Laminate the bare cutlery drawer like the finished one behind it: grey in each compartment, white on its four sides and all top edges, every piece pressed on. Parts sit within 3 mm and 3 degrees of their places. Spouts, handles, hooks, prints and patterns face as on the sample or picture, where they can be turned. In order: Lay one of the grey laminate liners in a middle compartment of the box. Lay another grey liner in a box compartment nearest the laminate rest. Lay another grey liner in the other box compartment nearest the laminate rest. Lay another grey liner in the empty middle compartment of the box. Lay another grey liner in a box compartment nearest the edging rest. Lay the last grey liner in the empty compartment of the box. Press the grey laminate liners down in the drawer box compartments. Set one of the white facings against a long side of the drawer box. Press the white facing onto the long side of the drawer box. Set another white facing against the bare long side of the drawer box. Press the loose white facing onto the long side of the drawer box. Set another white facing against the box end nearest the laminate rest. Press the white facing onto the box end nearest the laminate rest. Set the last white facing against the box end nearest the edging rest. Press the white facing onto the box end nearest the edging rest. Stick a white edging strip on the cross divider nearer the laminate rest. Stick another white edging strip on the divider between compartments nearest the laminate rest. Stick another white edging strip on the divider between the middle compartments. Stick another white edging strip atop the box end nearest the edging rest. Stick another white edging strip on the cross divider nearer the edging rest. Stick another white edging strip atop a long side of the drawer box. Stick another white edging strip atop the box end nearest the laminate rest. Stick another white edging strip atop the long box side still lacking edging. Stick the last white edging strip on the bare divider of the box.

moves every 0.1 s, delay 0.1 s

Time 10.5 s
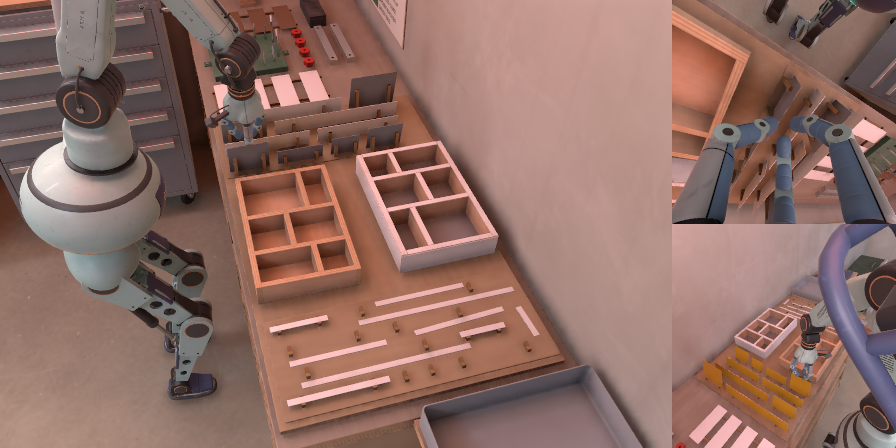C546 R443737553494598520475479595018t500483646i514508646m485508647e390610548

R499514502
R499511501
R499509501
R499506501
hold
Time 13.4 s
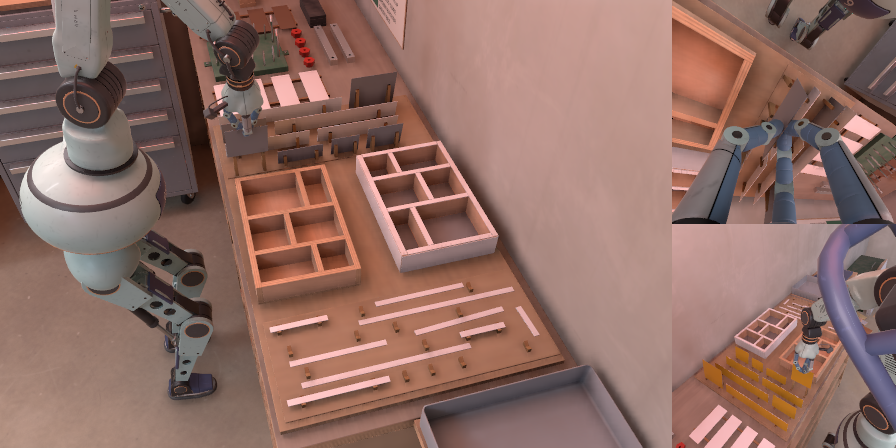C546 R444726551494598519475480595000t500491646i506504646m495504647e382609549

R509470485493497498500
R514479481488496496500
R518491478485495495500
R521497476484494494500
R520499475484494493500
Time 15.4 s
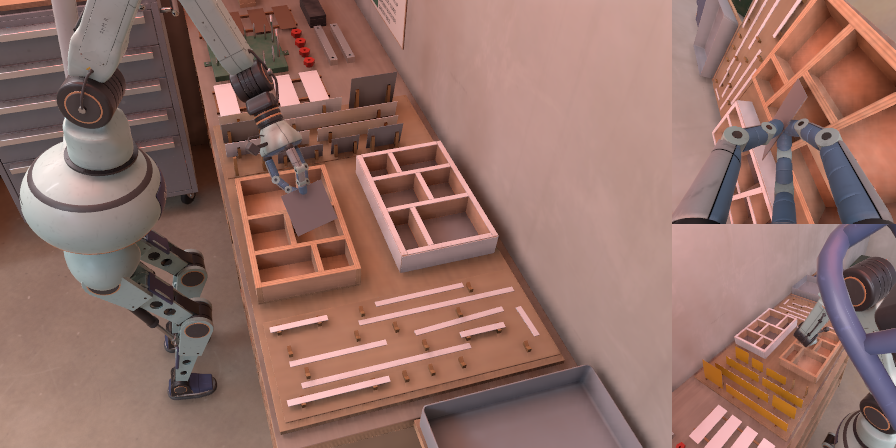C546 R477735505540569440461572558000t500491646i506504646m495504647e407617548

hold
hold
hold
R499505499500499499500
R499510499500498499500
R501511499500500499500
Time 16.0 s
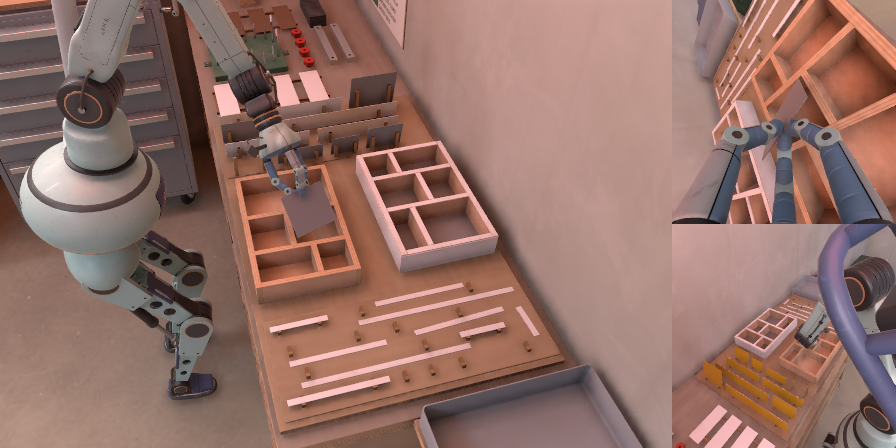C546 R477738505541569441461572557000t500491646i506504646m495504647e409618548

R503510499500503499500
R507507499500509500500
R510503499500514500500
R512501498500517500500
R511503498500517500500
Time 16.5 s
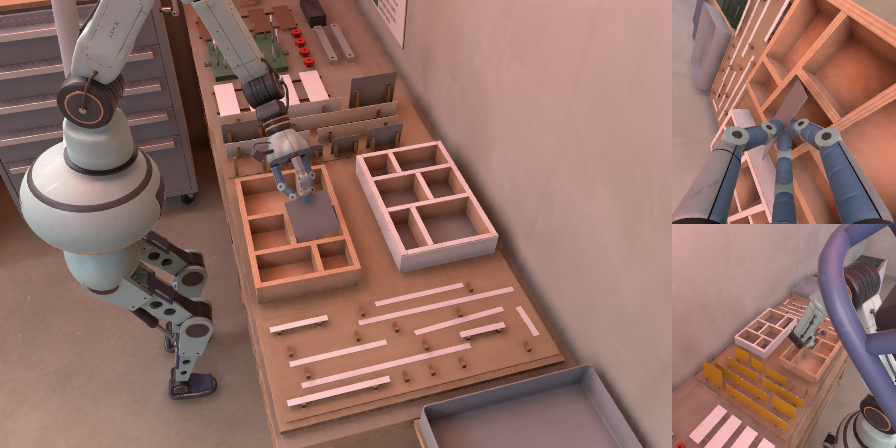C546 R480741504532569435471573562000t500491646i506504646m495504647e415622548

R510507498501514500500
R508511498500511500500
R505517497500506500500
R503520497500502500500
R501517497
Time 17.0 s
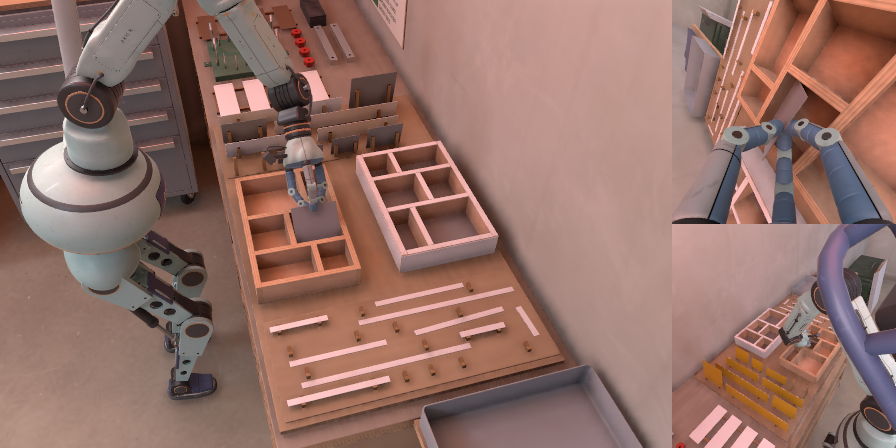C546 R484747502519569430484572567000t500491646i506504646m495504647e425629549

R500512499
R499506500
hold
R500500500
hold
Rt500507497i492495495m509495495
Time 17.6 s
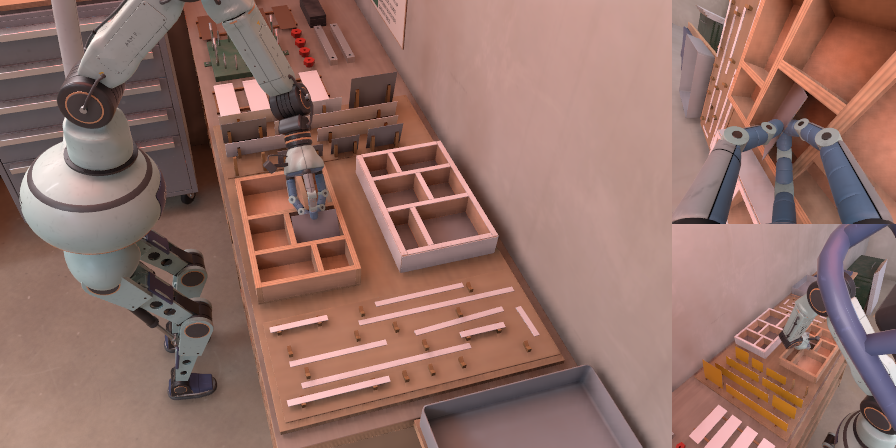C546 R484751502519569430484572567000t500491646i506504646m495504647e428632549

Rt500502499i497498498m503498498
Rt500499500i501501500m499500500
Rt500497500i503502500m497502500
Rt500495500i504502500m496502500
Rt500492500i507504500m491505500
Rt500495500m493504500
Rt500498500i504502500m495502500
hold
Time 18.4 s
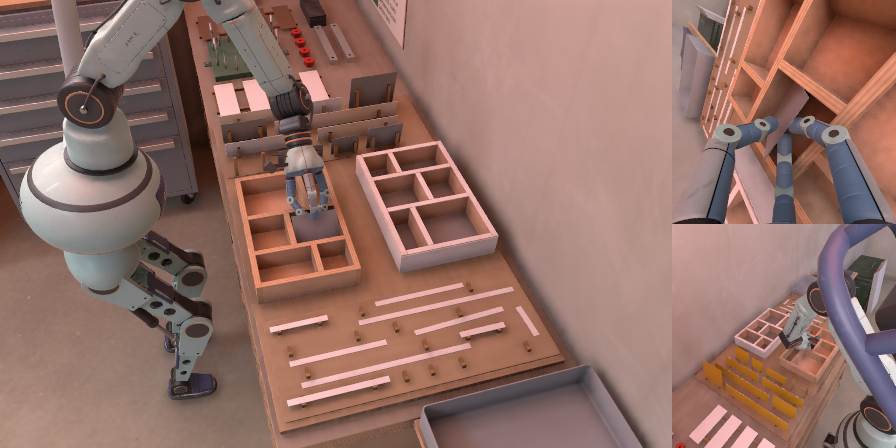C546 R484751502519569430484572567016t500483647i513508647m487508647e428632549

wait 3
R500499500
R499495503
R499491505
R499488505
R499485505
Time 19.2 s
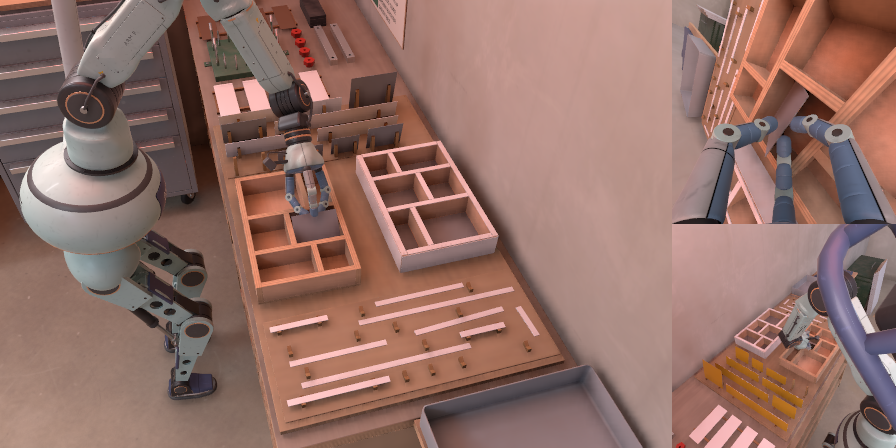C546 R483748503519569430484573567018t500483647i514508647m485508647e426630550

R501482509501500500500
R504479515504500501500
R509479528507500502500
R514481540510500503500
R516483547512500504500
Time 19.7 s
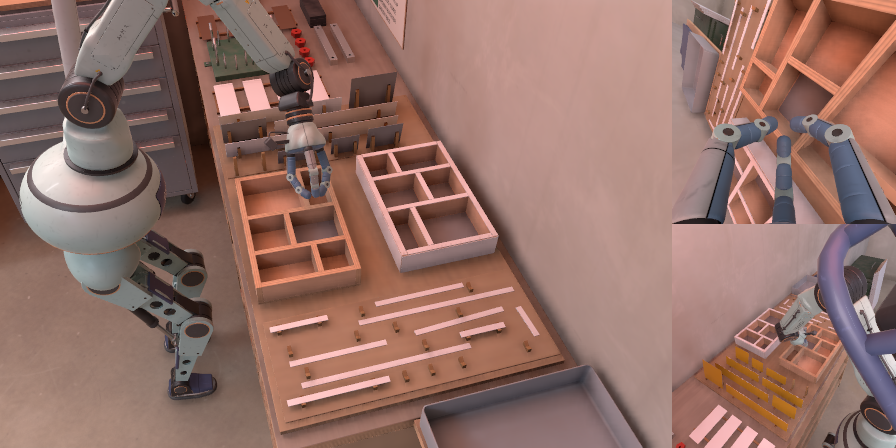C546 R485739510518573434483569571018t500483647i514508647m485508647e420625551

R517484548512500504500
R517486549513500504500
R517489548513500504500
R517492549513499503500
R517495549513499503500
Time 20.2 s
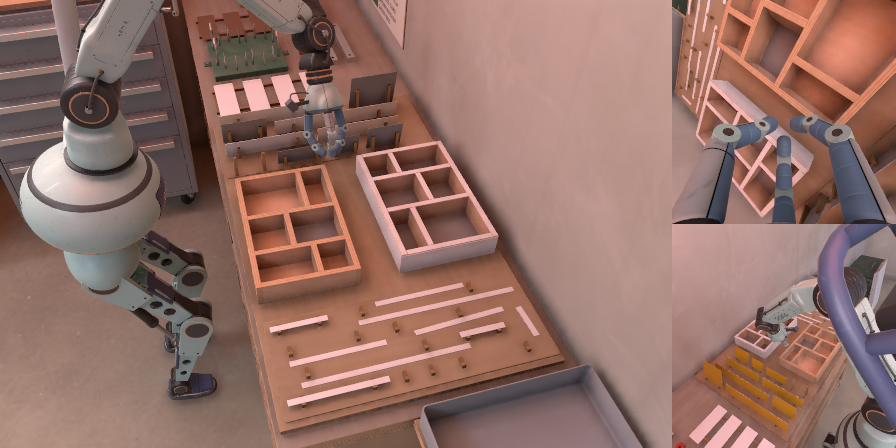C546 R494732537512587452479550584018t500483647i514508647m485508647e418625557

R517496550513500504500
R517498549513500504500
R517499549514500504500
R518500549514500504500
R518500548514500504500
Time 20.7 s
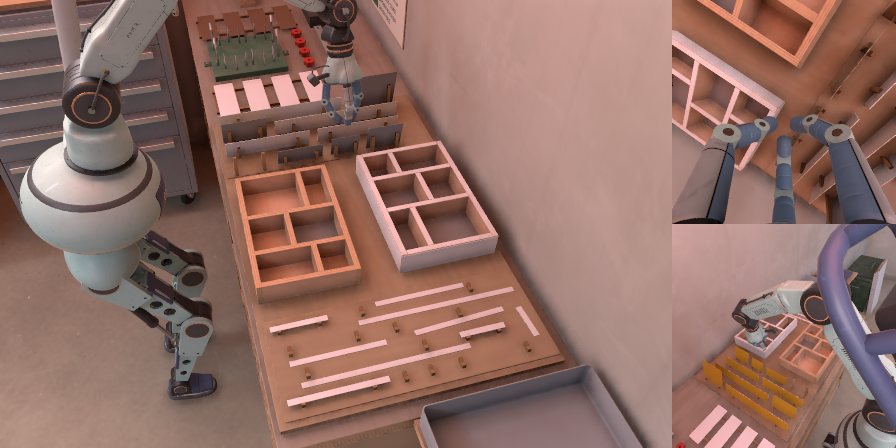C546 R505730567506597476476525594018t500483647i514508647m485508647e426632563

R517501549514499504500
R517501549514499503500
R517501549514500503500
R517500548513500504500
R517501548513500504500
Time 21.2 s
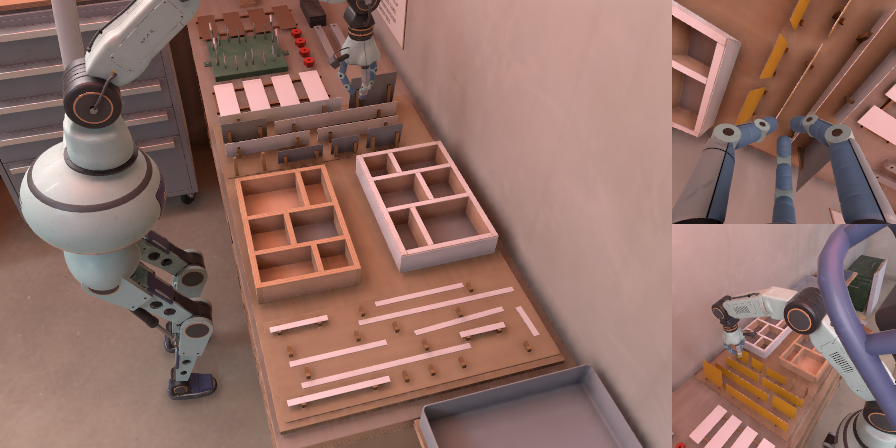C546 R513730591500600499475501597018t500483647i514508647m485508647e434641568

R517501547512500503500
R516500543511500503500
R512500534508500502500
R508501524506500501500
R504500512
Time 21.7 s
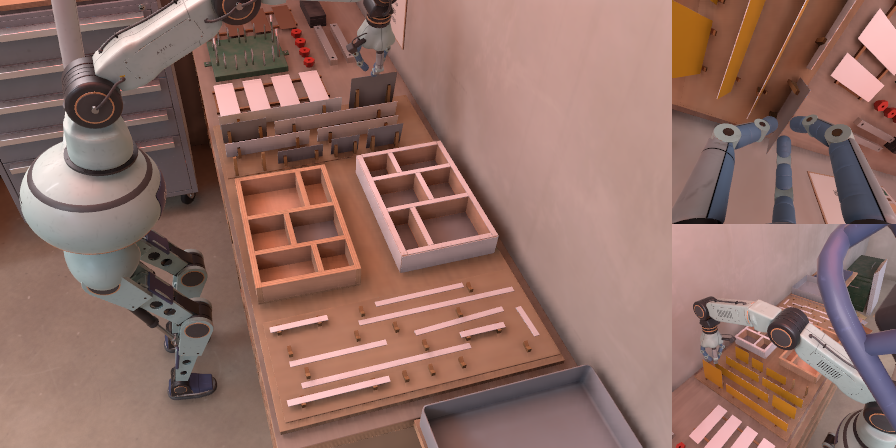C546 R522730616494598518475481595018t500483647i514508647m485508647e444660575

hold
hold
hold
hold
R501508501
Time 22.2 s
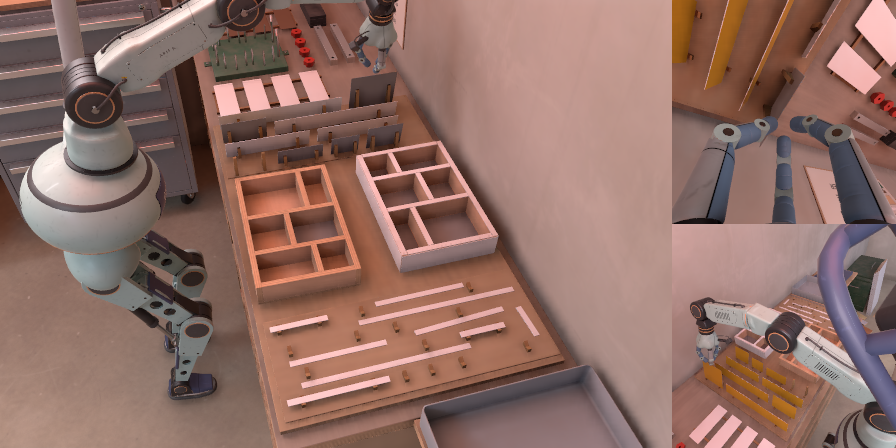C546 R523730619494598521475478594018t500483647i514508647m485508647e445663576

R501515502
R501516503500499500500
R500513502
R500511501
R499509501
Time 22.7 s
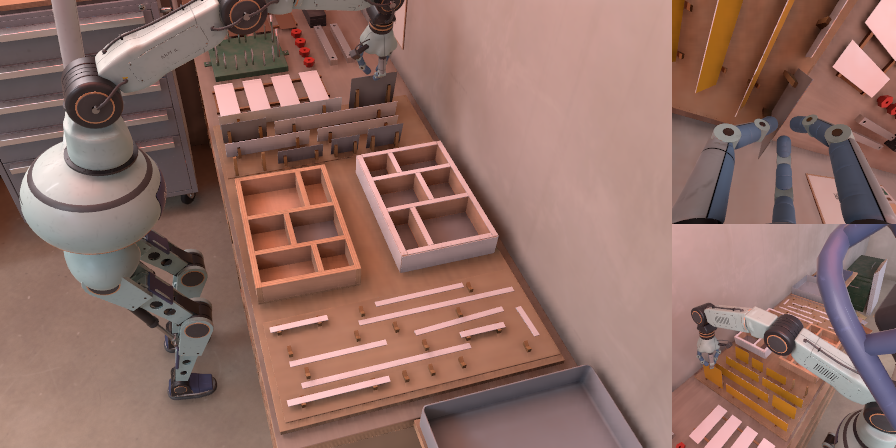C546 R523736620494598521474478594018t500483647i514508647m485508647e446665577

R500505501
R500502501
hold
R500500500
Rt500505500i496498500m505497500
hold
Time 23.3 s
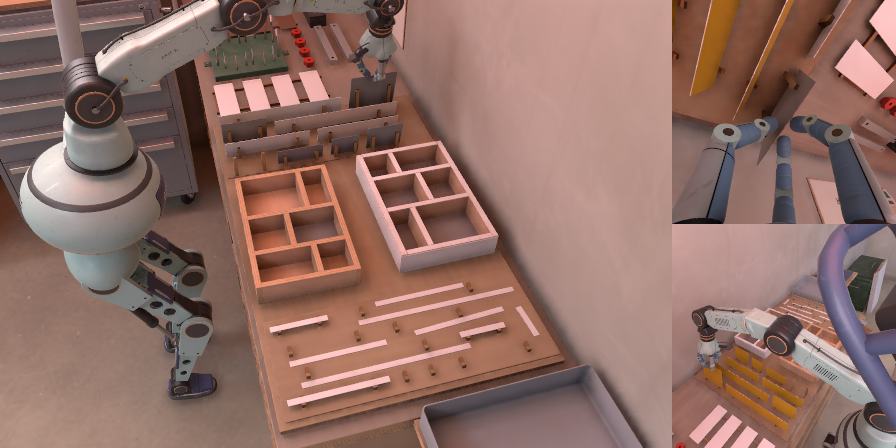C546 R523738620494598521474478594018t500483647i514508647m485508647e446666577

Rt500505500i496498500m505497500
Rt500505500i495497500m505497500
Rt500505500m505497500
Rt500505500i495497500m506497500
Rt500500499i495497499m501499499
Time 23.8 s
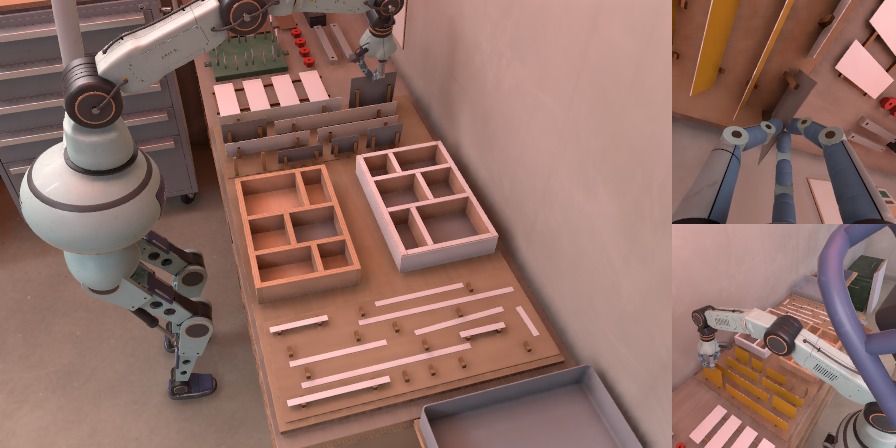C546 R523738620494598521474478594004t500490647i509505647m492505648e446666577

Rt500504498i497498498m504497497
Rt500507496i493495495m508494494
Rt500511495i491494494m512493493
Ri490493494m512492493
Rt500510495i490493494
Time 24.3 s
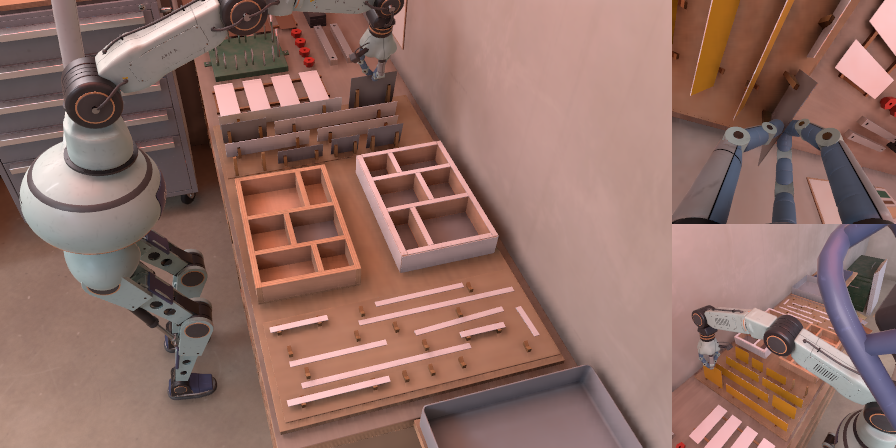C546 R523738620494598521474478594000t500491647i507504646m494504647e446666577

hold
Rm510492493
hold
R500498500
R500490498
R501480495
R502474494
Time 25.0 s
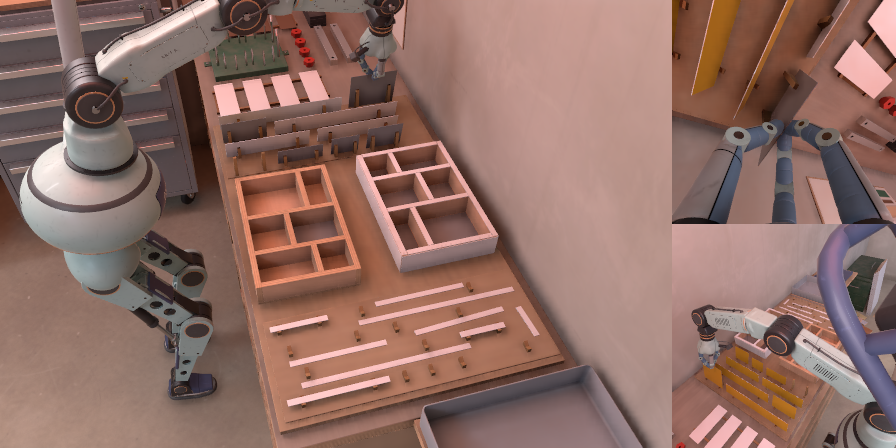C546 R523736619494598521474478594000t500492647i506504646m494504647e445664576

R502472493
R502471493
R502471493
R501470493
R499469491499501500500
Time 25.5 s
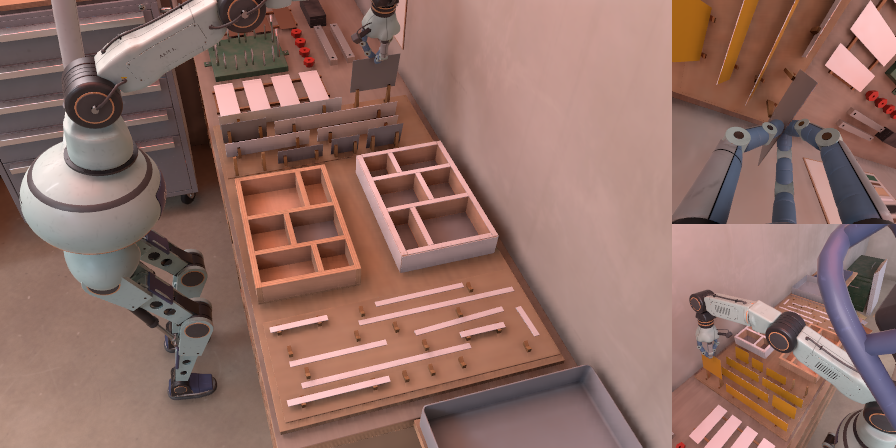C546 R524721616494598521474478594000t500492647i506504646m494504647e445663575

R493468484495502499500
R485470477491502498500
R476477470488504497500i491492493m510491493
R471487464485505497500
R469493462483505497500
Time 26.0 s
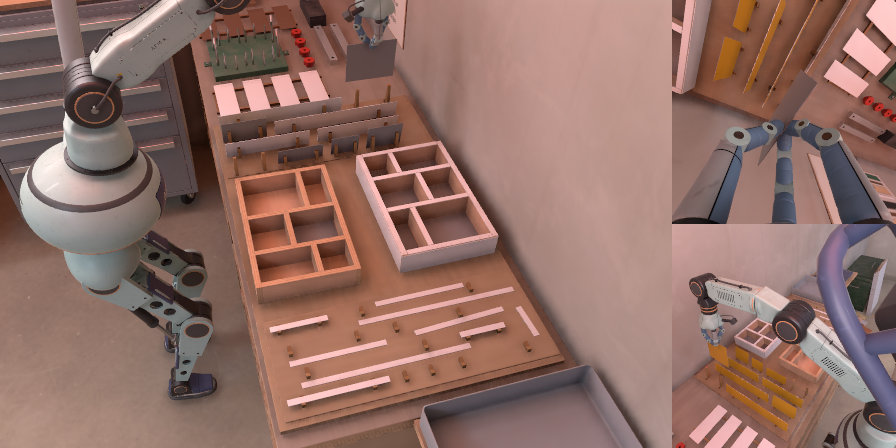C546 R516706604498600507479493597000t500491647i506504646m494504647e433642570

R469497462482505497500
R469499461482505497500
R470500461482505498500
R470502462482506498500
R470504463482506498500
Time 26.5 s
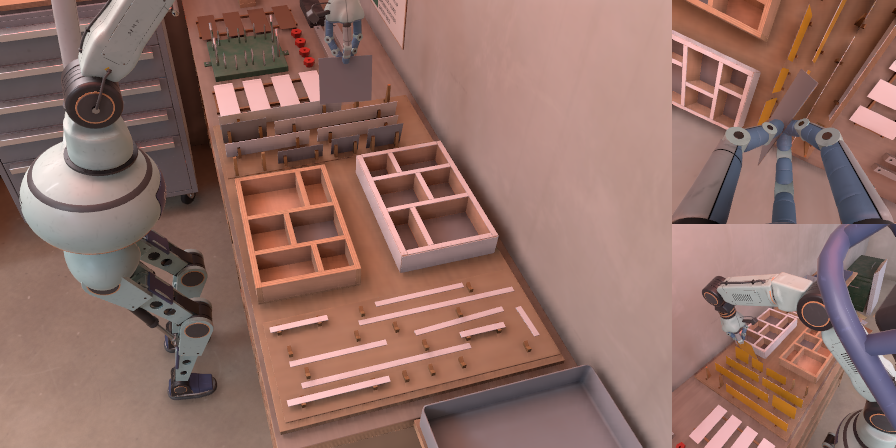C546 R501704584502598478487522597000t500491647i506504646m494504647e420628567

R471506463482505499500
R472508464482505499500
R472511464482506499500
R472513464482506500500i492493494m509491493
R472518464483506500500
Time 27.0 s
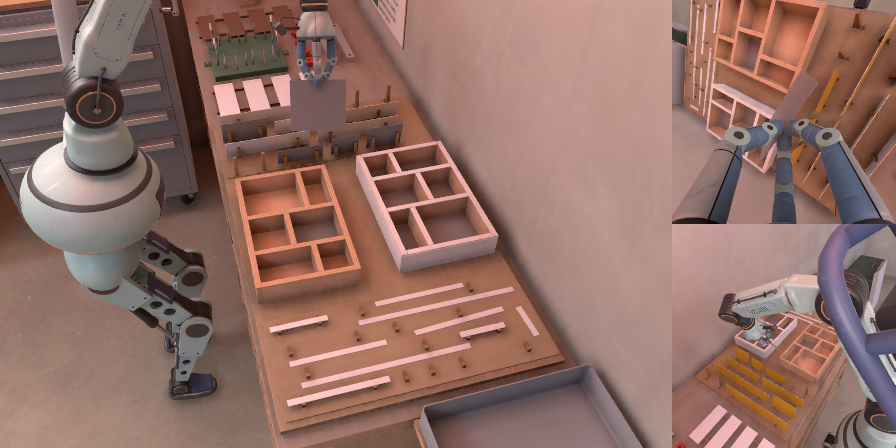C546 R483708561501584446498554584000t500491647i506504646m494504647e409620564

R473524465483505500500
R475531467485505500500
R477536469487504500500
R479538473489504500500
R482538478491503501500
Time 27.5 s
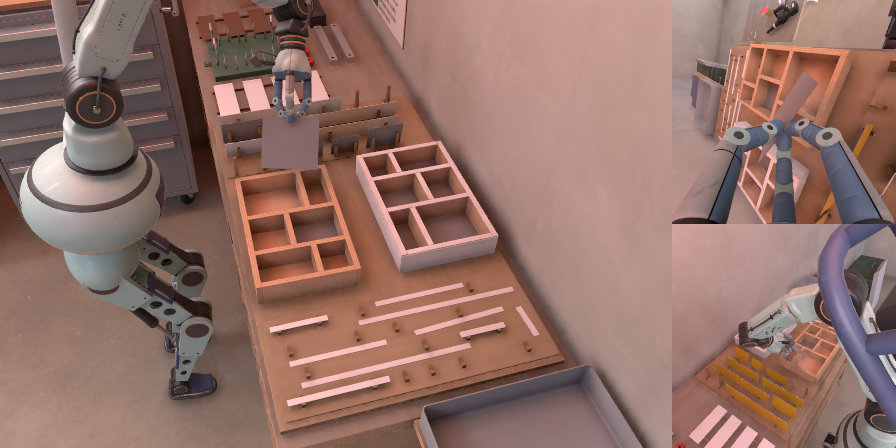C546 R470721544496568427504574568000t500491647i506504646m494503647e412622565

R487531483493502501500
R492521489496501500500
R496511495
hold
R500500500
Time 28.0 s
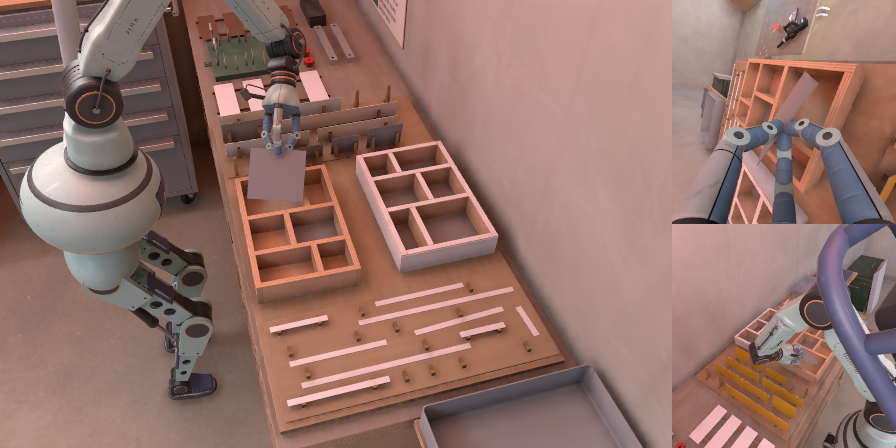C546 R464734536493559420506580559000t500491647i506504646m494503647e419628567

hold
Ri493492495m508491494
hold
hold
R500505501496499501500
R499510501492497502500
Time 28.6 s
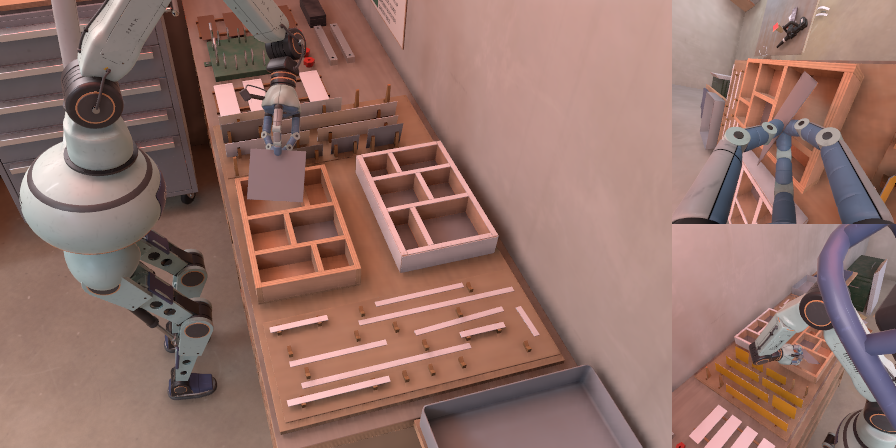C546 R464735536493559420505581559000t500491647i507504646m494503647e420629568

R497511499493495502500
R495510497497493501500
R490506493500488500500
R487503490500483500500
R486504489500482500500
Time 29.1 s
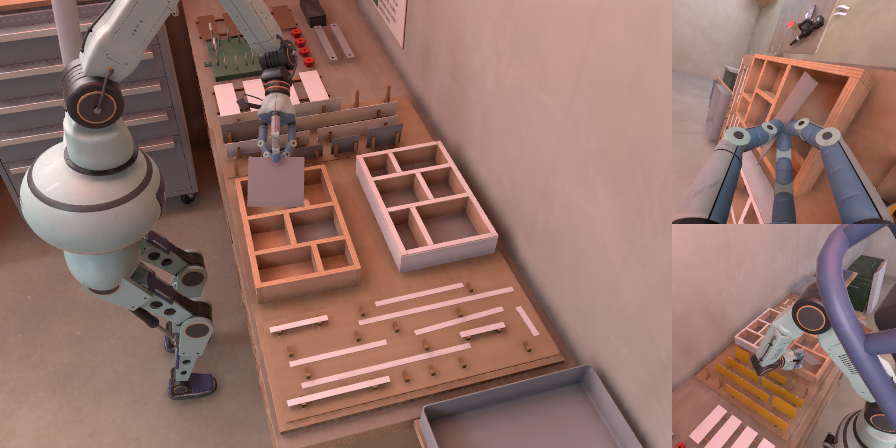C546 R461739534505553415495585553000t500491647i507504646m494503647e420629569

R488508490500484500500
R493515493500491500500
R498522495
R501520498
R500515499t500511494m507491494
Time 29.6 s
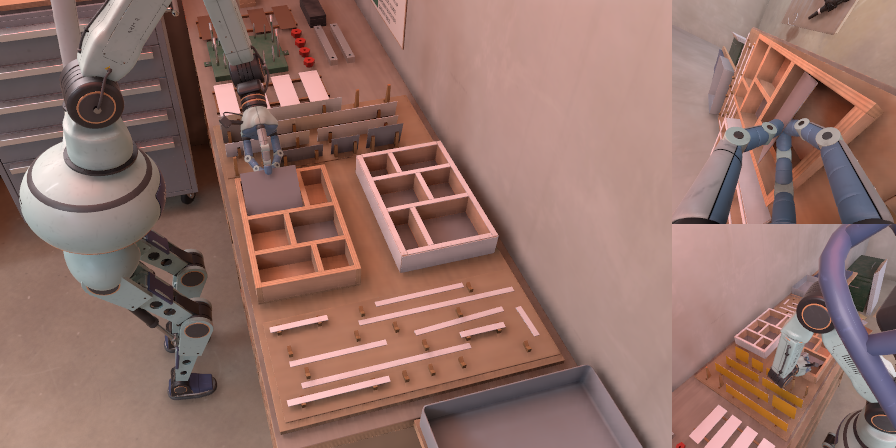C546 R457747530521553417485585551000t500491647i507504646m494503647e422631571

hold
R500502500501500500500
hold
hold
Rt500508496i495494497m506493496
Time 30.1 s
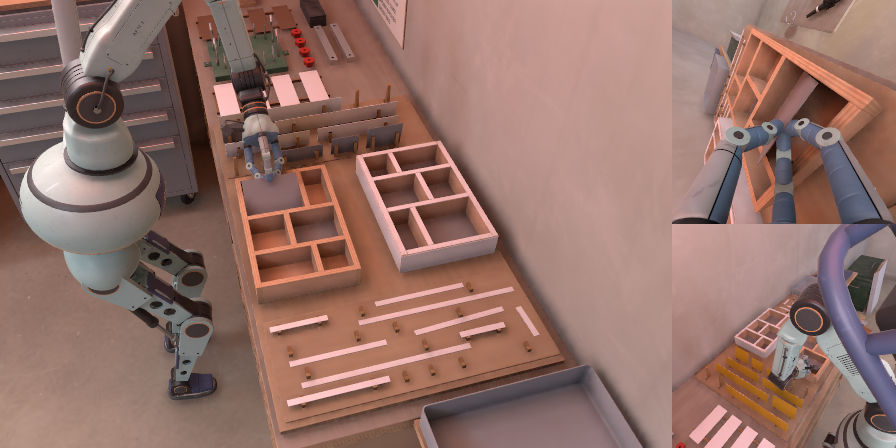C546 R457749530521553418485585551000t500491647i507504646m494503647e423632571

Rt500503499i498498499m502498499
Rt500499500i501501500m499501500
Rt500497500i503502500m497501500
Rt500495499i505502499m496502499
Rt500492499i508504500m491505499
Rt500495499i506503500
Rm495503501
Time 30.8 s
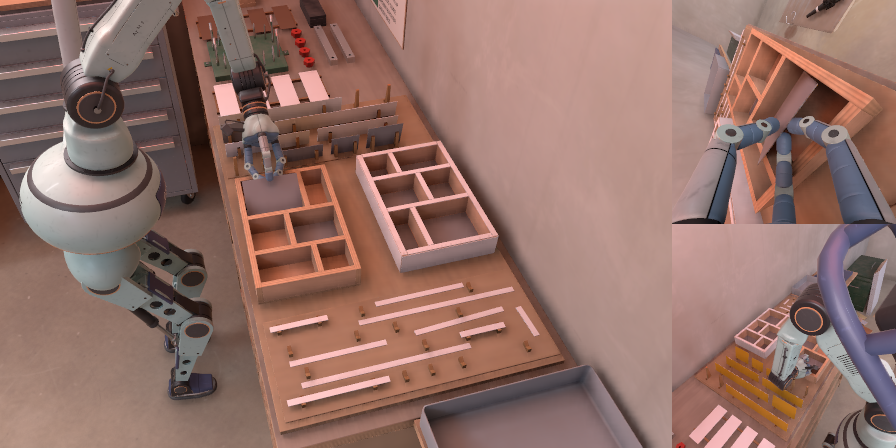C546 R457749530521553418485585551013t500484647i512507646m488507646e423632571

hold
hold
R500499500
R499495503
R498491505
R498488506m501500499
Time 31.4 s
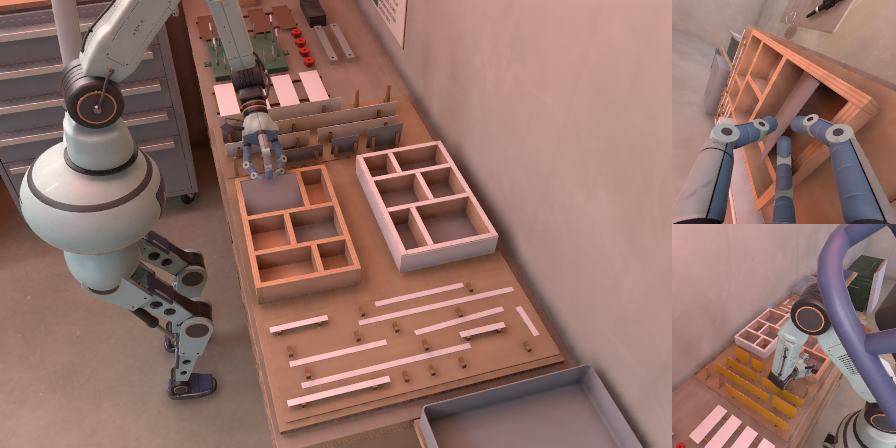C546 R457748531521553418485585551019t500483646i515508646m485509647e423632571

R499486507501499501500
R503484508506500502500
R507484511513500504500
R511489517521500506500
R515494523528500508500
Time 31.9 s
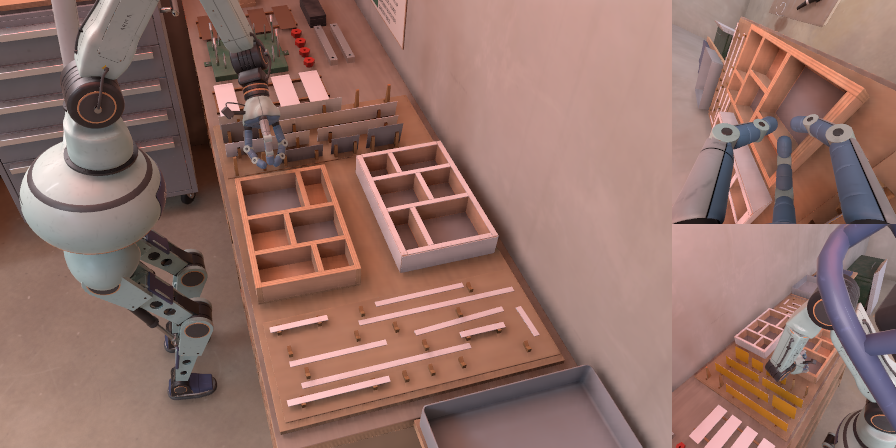C546 R459741536518565426482576562018t500483646i515508646m486509646e414624567

R517497525532501509500
R518498526533500509500
R517500525533500509500
R517502524533500509500
R517505524532500508500
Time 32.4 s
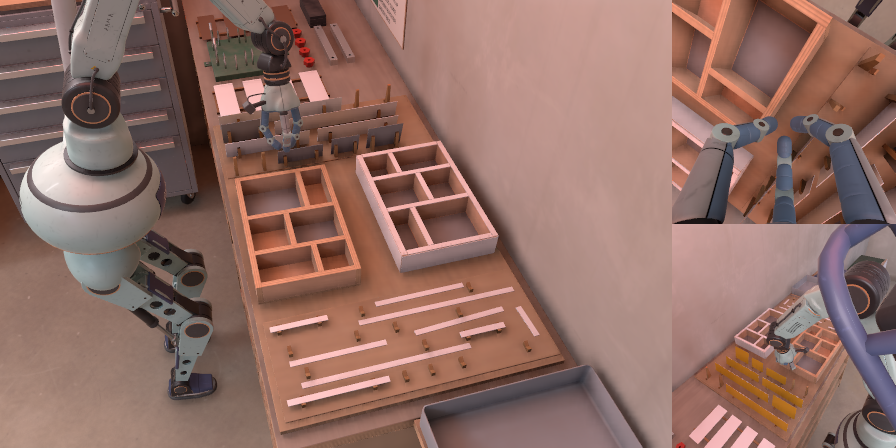C546 R468741553503598481474519595018t500483646i515508646m486509646e406617555

R517509523531500508500
R514512520526500507500
R510512515518500504500
R505508509510500502500
hold
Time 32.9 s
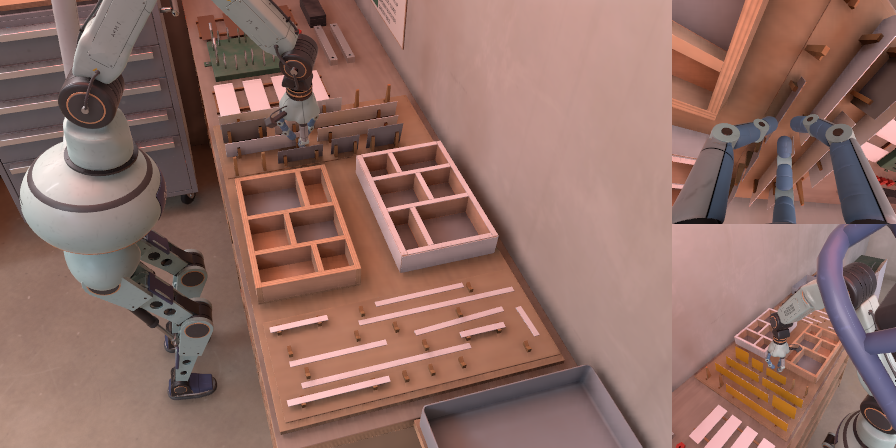C546 R474746563495598519474480595018t500483646i515508646m486509646e415622551

R499501500
hold
hold
hold
R499508501
R498516503499501501500
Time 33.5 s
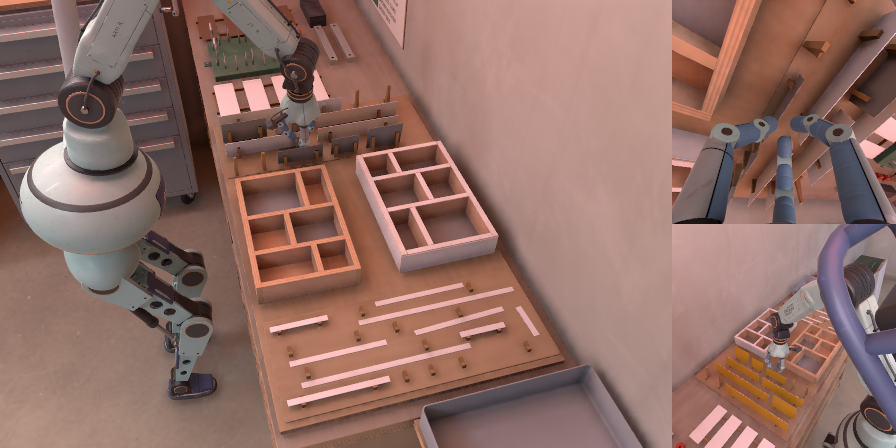C546 R474746563494598520475479594018t500483646i515508646m486509646e417623551

R498517503
R499514502
R499512501
R500510501
R500506501
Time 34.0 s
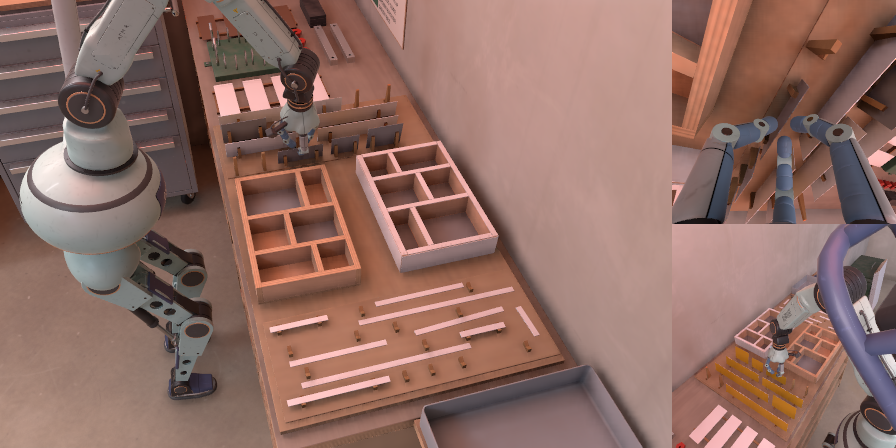C546 R474754564494598520476479595018t500483646i515508646m486509646e421626551

hold
hold
hold
Rt500504500i496498500m503497500
hold
Rm503498500
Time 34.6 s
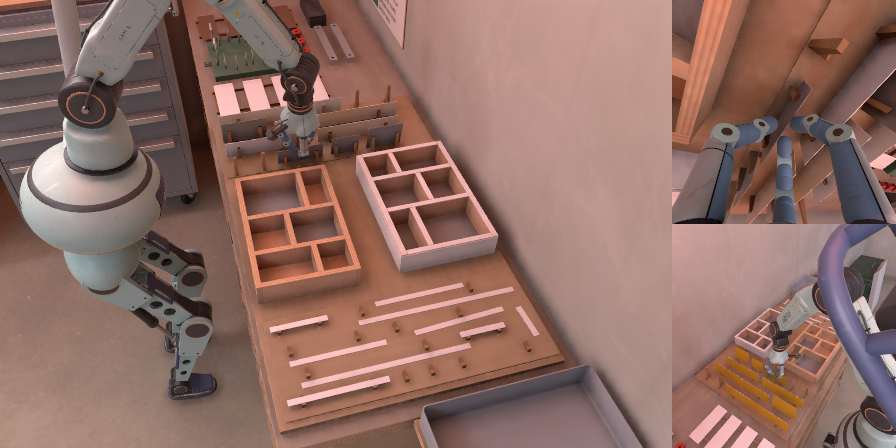C546 R474755564494598520476479595015t500485646i514508646m487508646e422627552

Rt500504500i496498500m504498500
Rt500504500i496498500m504498500
Ri496498500m504498500
Rt500504500i496498500m504498500
Rt500499500i496497500m504497500
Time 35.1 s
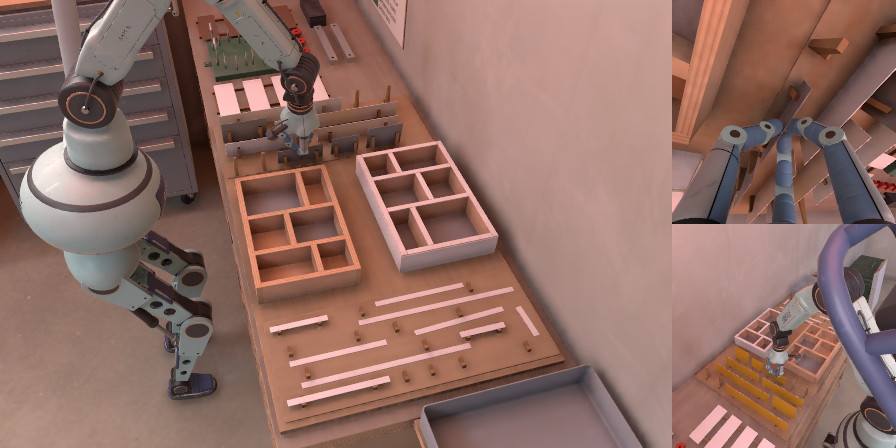C546 R474755564494598520476479595005t500489646i509505647m491505647e422627552

Ri500499500m505497500
Rt500503498i496497497m504497497
Rt500507497i492495494m507495494
Rt500510496i488493493m510494492
hold
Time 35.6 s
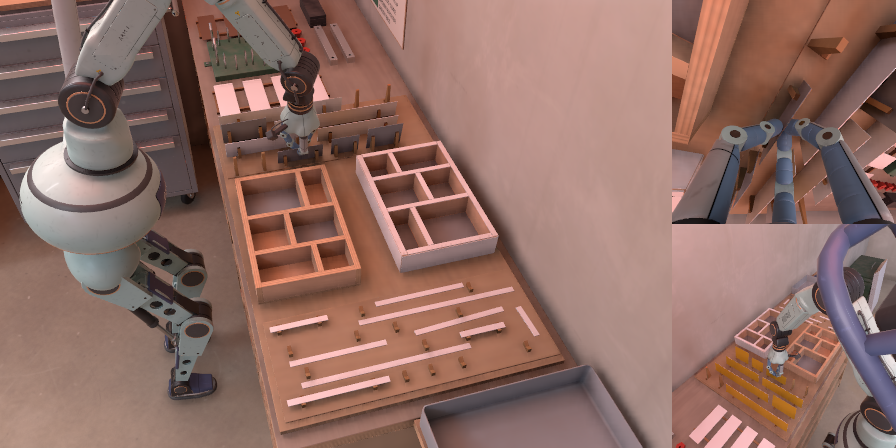C546 R474755564494598520476479595001t500490646i507504646m494504647e422627552

Ri490494494
hold
hold
R500490498
R501480496
R501474494
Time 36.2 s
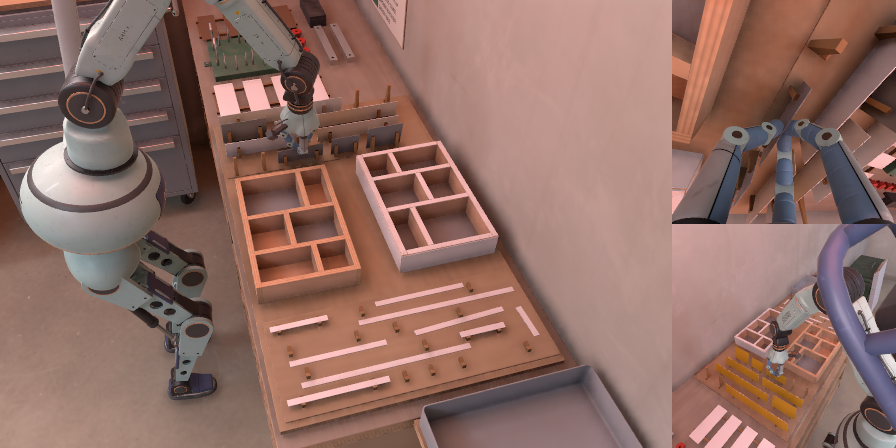C546 R474754564494598520476479595000t500491646i506504646m494504646e421626551

R502472493499501500500
R505471489496507499500
R508472484493514499500
R509480480489521500500
R510488479486526500500
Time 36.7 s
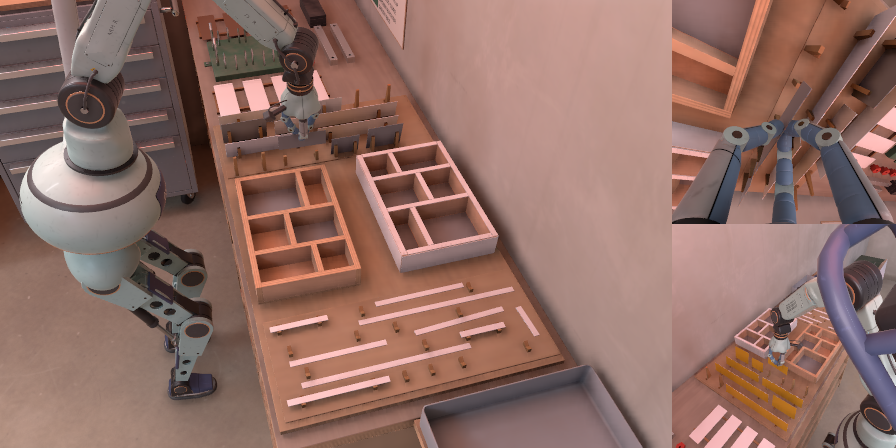C546 R476738557497599513490487599000t500491646i506504646m494504646e411620550

R512494479485527501500
R512497478485528502500
R512500478486528504500
R512501478486528506500
R512503478486528507500
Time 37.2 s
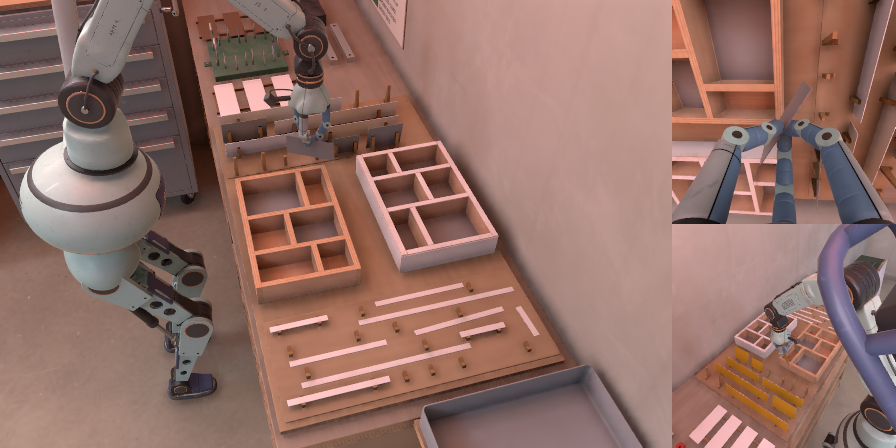C546 R481735546494599490534511593000t500491646i506504646m494504646e415622551

R512505479487528508500
R512508479488528509500
R512511478489526509500
R510512481492520507500
R507511486494514505500
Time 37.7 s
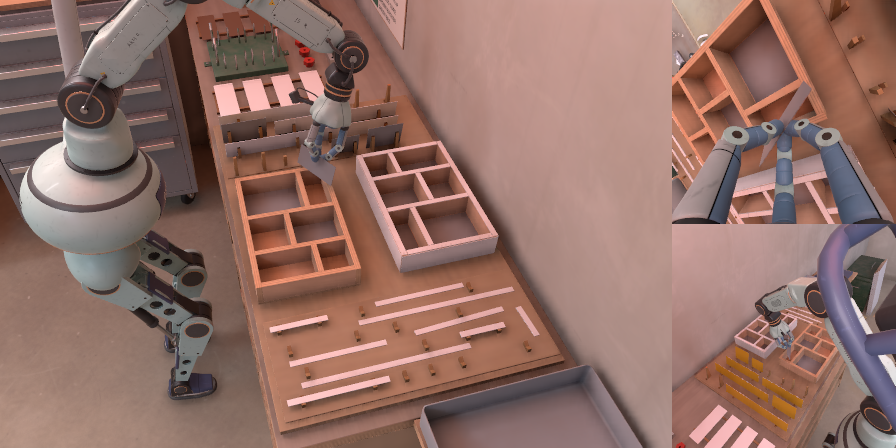C546 R487738533469592477571539559000t500491646i506504646m494504646e432636549

R503506493497507503500
R501502498
hold
R500500500500500499500
hold
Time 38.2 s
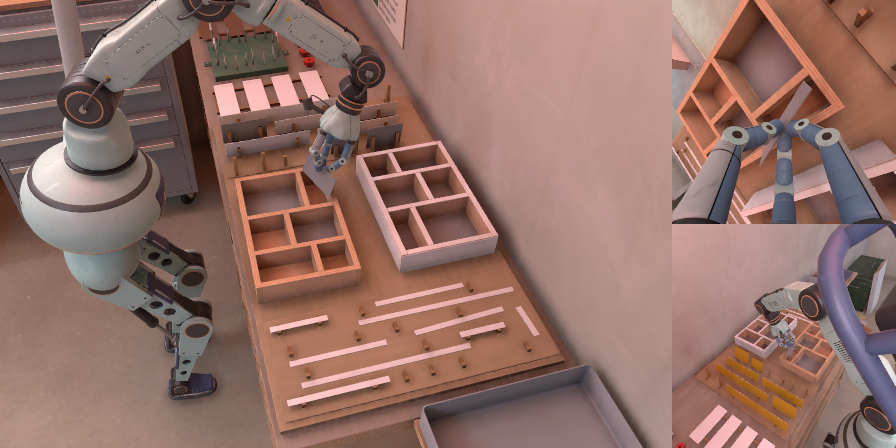C546 R489741530461589477575545548000t500491646i506504646m494504646e437642548

hold
R501505502500500502500
R501510503501501503500
R500511502501503502500
R499509499500506501500
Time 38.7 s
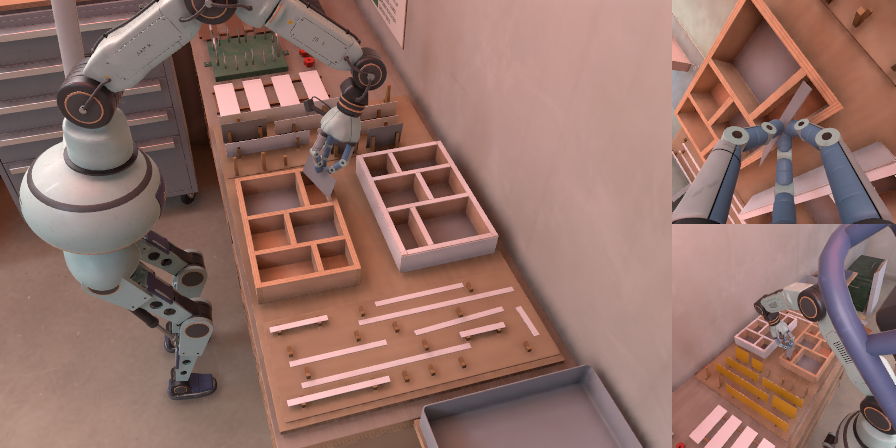C546 R489743530460589477575546547000t500491646i506504646m494504646e439644548

R497506496500510500500
R494503494500514500500
R493502493500517500500
R493503494500517500500
R494509495500512500500
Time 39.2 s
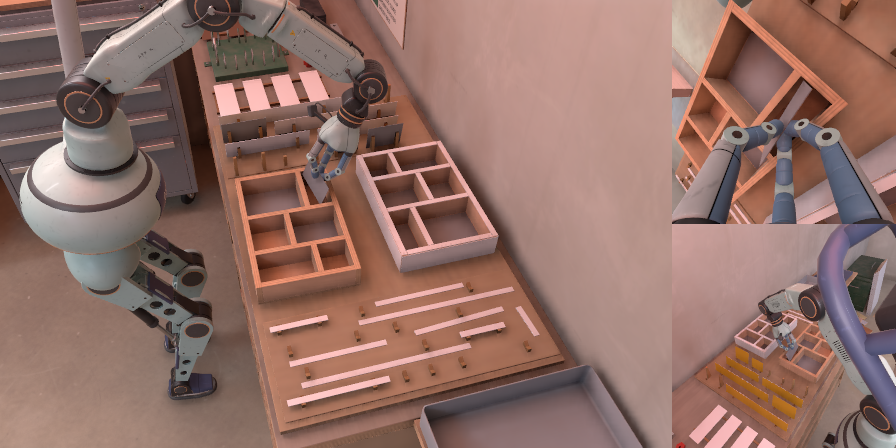C546 R487746529455588486583547531000t500491646i506504646m494504646e440646544

R494515497500507500500
R496515498
R498511499
R500506500
hold
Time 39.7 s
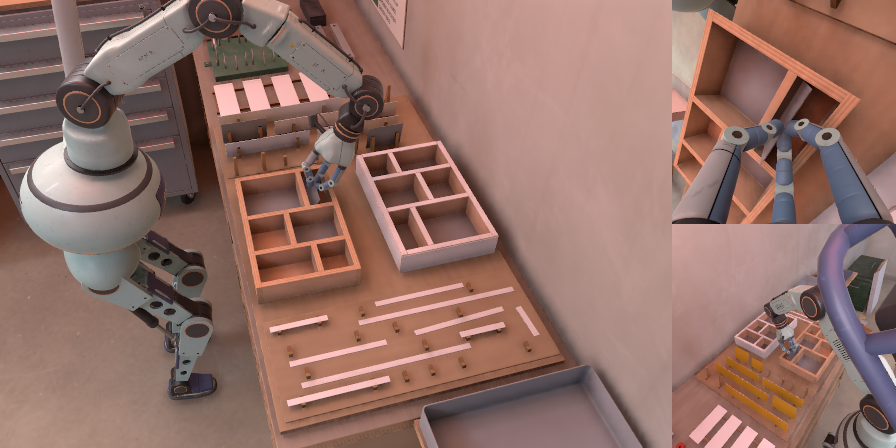C546 R484752527454588492586547520000t500491646i506504646m494504646e442648542

hold
R500500500
Rt500506497i493495495m507495495
Rt500502499i497498499m503498499
Rt500499500i501501500m499501500
Rt500497500i503502500m497502500
Rt500495500i504502500m496502500
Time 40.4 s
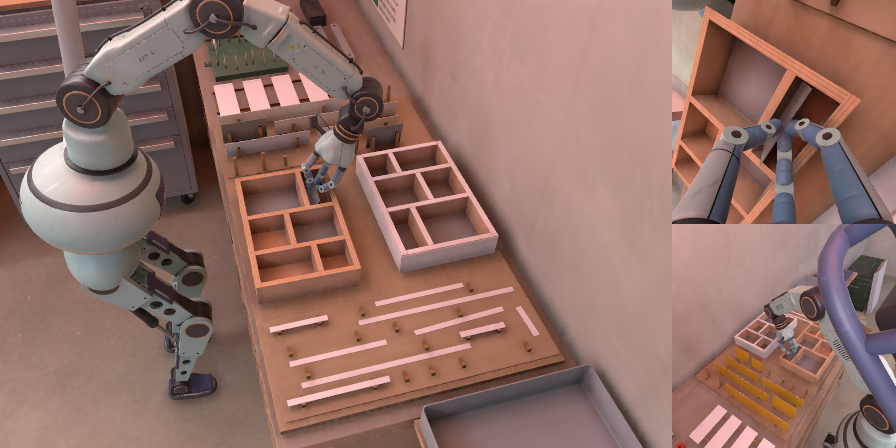C546 R484753527454588492586547520002t500490646i507505647m493505647e442648542

Rt500492500i507503500m494503500
Rt500495500m494503500
hold
hold
hold
